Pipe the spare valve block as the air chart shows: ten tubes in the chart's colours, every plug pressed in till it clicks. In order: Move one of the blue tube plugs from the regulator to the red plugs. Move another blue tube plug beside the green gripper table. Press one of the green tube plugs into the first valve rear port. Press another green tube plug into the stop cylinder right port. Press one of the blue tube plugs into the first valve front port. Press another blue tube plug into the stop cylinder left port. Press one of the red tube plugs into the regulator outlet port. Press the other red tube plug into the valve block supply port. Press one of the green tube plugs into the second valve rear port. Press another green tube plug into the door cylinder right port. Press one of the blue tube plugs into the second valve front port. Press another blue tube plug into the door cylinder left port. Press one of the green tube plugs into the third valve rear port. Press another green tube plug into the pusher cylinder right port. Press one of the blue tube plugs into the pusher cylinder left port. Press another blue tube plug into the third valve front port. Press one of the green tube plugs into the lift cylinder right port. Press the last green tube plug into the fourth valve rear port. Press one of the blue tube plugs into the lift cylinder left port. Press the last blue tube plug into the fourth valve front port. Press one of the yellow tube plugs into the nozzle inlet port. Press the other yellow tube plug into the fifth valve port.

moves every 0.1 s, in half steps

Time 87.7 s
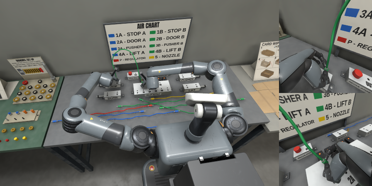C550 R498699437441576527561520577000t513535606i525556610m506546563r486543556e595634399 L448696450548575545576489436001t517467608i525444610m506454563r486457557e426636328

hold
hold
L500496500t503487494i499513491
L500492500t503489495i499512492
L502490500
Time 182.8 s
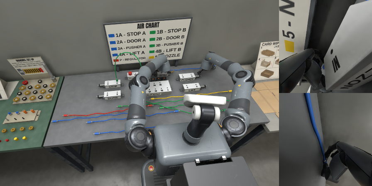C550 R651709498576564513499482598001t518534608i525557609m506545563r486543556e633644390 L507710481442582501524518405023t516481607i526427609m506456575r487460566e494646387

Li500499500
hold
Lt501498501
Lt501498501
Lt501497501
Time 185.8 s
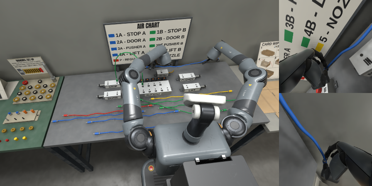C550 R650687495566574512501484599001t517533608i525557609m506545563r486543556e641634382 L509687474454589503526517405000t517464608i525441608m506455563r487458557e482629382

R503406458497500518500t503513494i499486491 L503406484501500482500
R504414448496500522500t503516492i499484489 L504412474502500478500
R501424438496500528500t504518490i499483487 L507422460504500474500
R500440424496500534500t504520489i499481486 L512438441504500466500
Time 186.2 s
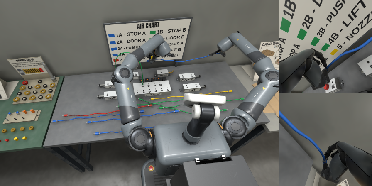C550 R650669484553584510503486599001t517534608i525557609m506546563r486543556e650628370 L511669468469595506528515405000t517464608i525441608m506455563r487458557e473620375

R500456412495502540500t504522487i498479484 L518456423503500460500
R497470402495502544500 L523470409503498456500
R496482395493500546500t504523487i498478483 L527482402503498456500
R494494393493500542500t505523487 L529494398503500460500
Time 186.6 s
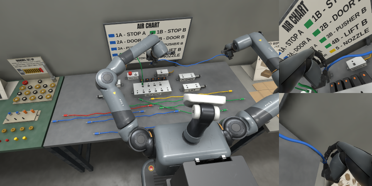C550 R649662463525596507506491599001t516534608i525557609m506546563r486543556e662629352 L517661450499600510532509406000t517464608i525441608m506455563r487458557e456617365

R492500391493500538500 L531500398503500464500e438498445
R490504391494500534500 L532504396502500468500e450498448
R490508391494500530500 L532508396502500472500e457502453
R486510395496502524500 L529510400500500476500e463504457
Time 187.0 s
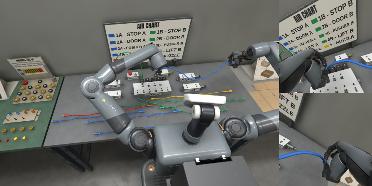C550 R646663443504600505507495600001t515534607i525557609m506546563r486543556e669636331 L523661430520597513534505406000t517464608i525441608m506455563r487458557e444617353

R479512400494502522500e510544417 L521512403499498480500e467504457
R464514413495500520500e505542434 L500514418501496482500e461508451
R443516430495500518500 L475516434501494482500
R415518450495502518500 L445520454501492482500
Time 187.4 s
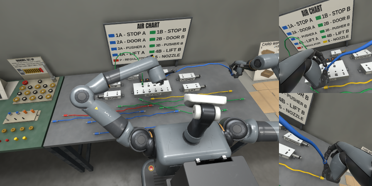C550 R638665421487599503508498600001t515534607i525557609m506546563r486543556e670645316 L525664410535592516537502407000t517464608i525441608m506455563r487458557e436619342

R394520466495504516500 L420520468501490484500
R381520477495504516500 L401522479501486486500
R375520485495502516500e504486534 L393522484503484486500
R373522487497502516500 L393522486501484484500
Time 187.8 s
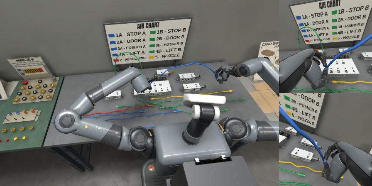C550 R613670415476597500510503599001t515534607i525557609m506546563r486543556e670643318 L506669404544587522546499411000t517464608i525441608m506455563r487458557e425630318

R371520487497502516500 L393520488501484484500
R373522485497504516500 L391520488501484486500
R373520485497504514500 L391520488503484488500t505478485i499519486r500499500e516546389
R371520485499502514500 L391522488505484488500e525544400
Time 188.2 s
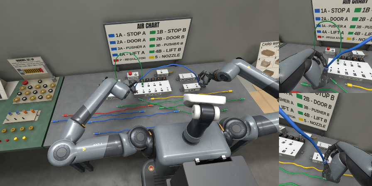C550 R585674412466594498512507599001t515534607i525557609m506546563r486543556e669635333 L482673402550582529556495417000t517464608i525441608m506455563r486458557e425640292

R371520487499502512500 L393520488507486490500e531540410
R371520487499502512500 L391520486504486494500e531534428
R373520487499502510500e432444607 L391520488500486496500
R371518487501502510500e414444606 L391520488492490499500
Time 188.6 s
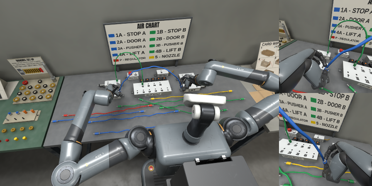C550 R557679408459591497513509599001t515534607i525557609m506546563r486543556e658624356 L459677399551578537564494423000t517464608i525441608m506455563r486457557e432647276

R371520487501504510500t508523487i498477482e398452601 L393520488486494501500
R374520489499504510500e389462590 L394518492488494499500
R380518491499502510500e388472576 L398518497496490494500
R396514500501502508500 L411518510511486491500
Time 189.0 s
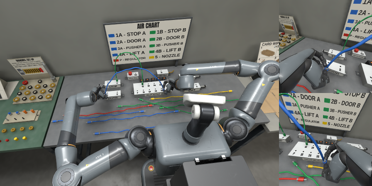C550 R530683406453588498514510598001t516534608i525557609m506546563r486543556e634615375 L436681397551579534568488427000t517464608i525441608m506455563r486457557e432649274

R415512510500502506500 L428516527523482490500
R444510526 L450512555525482494500
R467508540498502502500 L468508580520488497500
R486506551t505522487i498479483 L483506599514494499500
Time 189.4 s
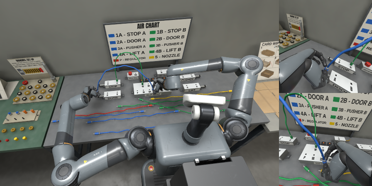C550 R516685409452587498515511598001t517533608i525557609m506546563r486543556e620616383 L424684406551571549574493433000t517464608i525441608m506455563r486457557e429648280

R494504554496500500500t505518490i499482487m500500499r500501499 L490504606508498501500
R492506552496500502500t504514493i499486490r500501498 L496504606
R487510545498502504500t503511495i499488492r500501499 L501508600502498498500
R477516534499500512500 L508516585501498492500
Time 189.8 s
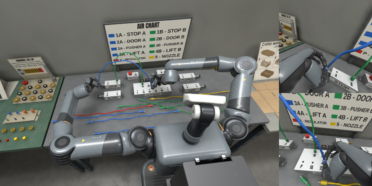C550 R514687420451587495516514598001t518533608i525557609m506546562r486544555e619620387 L422685428551568553575496434000t517464608i525441608m506455563r486457557e423640301

R468522524501500518500m500500501r500500501e487516513 L519522572499498486500
R461526511502500522500t503513494i499487491 L532526556497498484500
R458528501504500524500t503515492i499485489 L539530543493498483500
R462526497503500520500t504518491i499483488 L534526529493498487500
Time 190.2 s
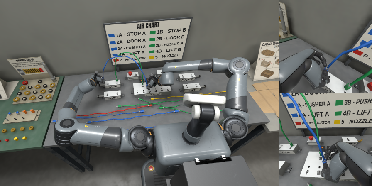C550 R506692424440580496513515598002t518533608i525557609m506546563r486544556e615624390 L426690442557564552574487434000t517464608i525441608m506455563r486457557e422637316

R470522496501500514500t504520489i499481486r500499500 L529522520495498492500
R480512497t504519490i499482487 L519512511
R490506497502500502500t503515493i499485490m500500499r500500499 L510506505
Rt503512495i499488492
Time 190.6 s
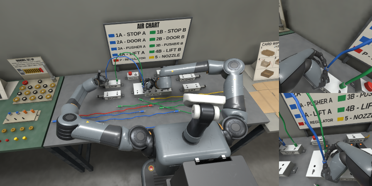C550 R500696424433574496512516598001t518533608i525557609m506546563r486543556e612627392 L431694446560562550574481436000t517464608i525441608m506455563r486457557e422637321

L502500500
Rm500500501r500500501
R500500500
hold
hold
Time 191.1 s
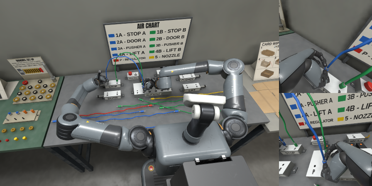C550 R500696424433575496512515598002t518533608i525557609m506546563r486543556e611627392 L431694446560562550574481436000t517464608i525441608m506455563r486457557e422637321

L502500500
R500502500 L502500500498500500500
hold
R500500500
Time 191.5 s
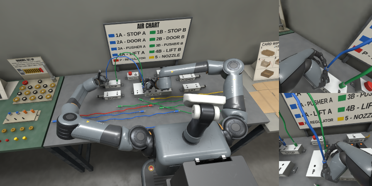C550 R500696424433575496512515598002t518533608i525557609m506546563r486543556e611627392 L432694446560563550574480436000t517464608i525441608m506455563r486457557e423636321

hold
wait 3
L502500502
hold
hold
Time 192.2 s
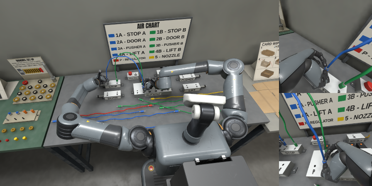C550 R500696424433575496512515598002t518533608i525557609m506546563r486543556e611627392 L432694447560563550574480436000t517464608i525441608m506455563r486457557e423636322

hold
R498502500504502500500 L502498498504500500500
R496504502508504499500 L504498496508500503500
R498506500 L504500498
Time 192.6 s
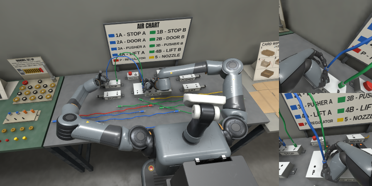C550 R499696424434575500513512598002t518533608i525557609m506546563r486543556e610627392 L432694446559562552574483435000t517464608i525441608m506455563r486457557e422637321

R500504500 L502504500
R502506500 L502506500
R500506500 L500506500
R500506498 L500504500
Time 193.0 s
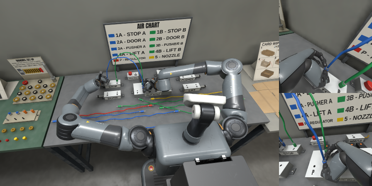C550 R499697424434575500513512598002t518533608i525557609m506546563r486543556e610627392 L432695446559562552574483435000t517464608i525441608m506455563r486457557e422637321

R500508498t502513494 L500506498
R500512500t502515492i499486490 L498508498
R498514500t503518491i499484489 L496510498
Rt503520489i499482487 L496510498
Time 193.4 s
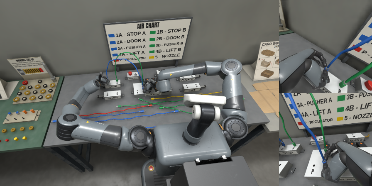C550 R500699424434575500513511598002t517533608i525557609m506546563r486543556e609628393 L432696446559562552574484435000t517465608i525441608m506455563r486457557e422637321

Rt504522488i499480485
Rt504524486i498478483
R500506500
hold
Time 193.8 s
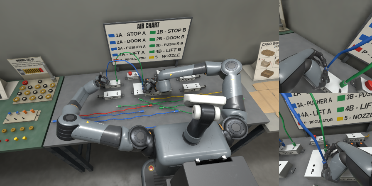C550 R500699424434575500513511598001t517533608i525557609m506546563r486543556e609628393 L432696446559561552574484435000t517465608i525441608m506455563r486457557e422637321

hold
hold
hold
R502508500501500488500
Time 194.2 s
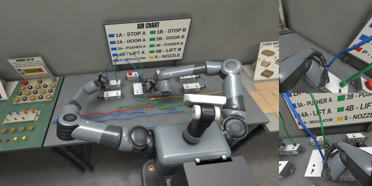C550 R500699424434575500514511598001t517533608i525557609m506546563r486543556e609628393 L432696446559561552574484435000t517465608i525441608m506455563r486457557e422637321

R504512500502500478500 L498506498498500502500
R502516500502500476500 L498508498491500509500
R500520500501500480500 L496510498485500517500e503492510
R500524502 L498514502484500521500e503494514
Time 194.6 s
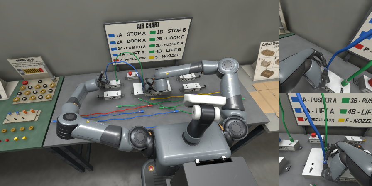C550 R500700424445584502515507599001t517533608i525557609m506546563r486543556e604626392 L432697445554569548576486436000t517465608i525441607m506455563r486457557e423636322

R500526502 L498518504487498517500e503496516
L500522504491498511500
R500524502498502496500i498479484 L498526504
L498526504
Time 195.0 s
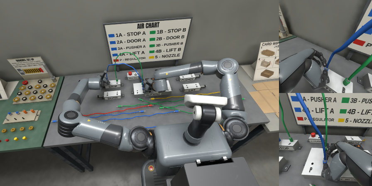C550 R500700424445584503515507599001t517533608i525557609m506546563r486543556e603626393 L432698446548574546577489437000t517465608i525441607m506455563r486457557e423635324

L498520504496500500500
hold
L496520502
hold
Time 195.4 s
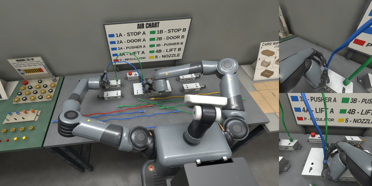C550 R500700424446584503516507599001t517533608i525557609m506546563r486543556e603626393 L432698446548574546577488437000t517465608i525441607m506455563r486457557e423635324

hold
hold
hold
hold
R498520502t504523487i498479486 L498518502t506478486i499518488
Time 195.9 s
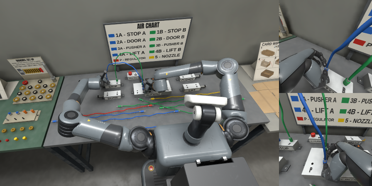C550 R500700424446584503516507599001t517533608i525557609m506546563r486543556e603626393 L432698446549574546577488437000t517465608i525441607m506455563r486457557e423635324

R500512500500500500500t502512495i499489494 L500510502500500500500t502489494i499509495
R500502498t500499500i500499500 L502502500t500501500i500501500
R500500498500500500500i500501500 L502500500i500499500
Rt500498500i500502500 Lt500502500i500498500
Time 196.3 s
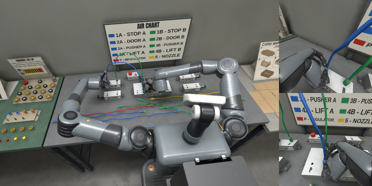C550 R500700424446584503516507599003t516532608i525557609m506546563r486543556e604625392 L432698446548574546577488437001t517466608i525441607m506455563r486457557e423636323

Rt500497500i500503500 L502498500t500503500i500497500
Rt500496500i500503500 L500498500t500504500i500496500
R502498502t501496500i501507500m500499505r500498504 L498498498t500505500i500496500m500500501
R508494503m500498507r500499505 L494496496498500502500t500504500i500498501m500501505r500502504
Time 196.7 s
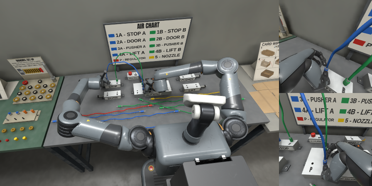C550 R500700424446584503516507599007t516529608i525561609m506546563r486543556e604625392 L432698446549574546577488437006t517469607i525438607m506455563r486457557e423635323

R516486501498500500500i500503500m500498507r500499505 L488490493494500506500m500500506r500503507
R522480500496500500500m500500507r500499506 L483484489489500507500i500499501m500500506
R530472502494500504500m500500505 L477476482490500505500i500499501m500500506r500501506
R536466501493498508500r500499504 L472468478494500504500m500500505
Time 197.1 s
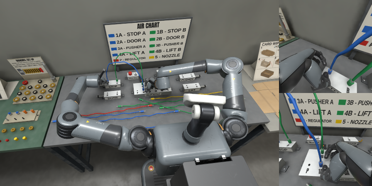C550 R504696424445583501516509598010t517528608i526565609m506544573r487541564e610624391 L428695443546579541578487438009t517472607i526436608m506456570r487460564e423635321

R542460497495498514500e564488479 L468462466500500496500m500501504
R541458489495500518500 L472460450505500490500r500500501
R534462476497500516500 L481464428507500488500
R525472464497500512500 L492472411507500490500m500500501
